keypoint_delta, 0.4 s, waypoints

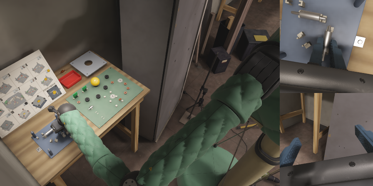R 547 1290 892, -98 14 17, 11 -34 93, 110. L -389 1079 605, -38 92 7, 65 21 73, 14. Base. Camera 1983, 2 78 63, 100 -3 0

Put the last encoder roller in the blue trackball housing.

R500500500 L508510493479490500498497520 B500500500
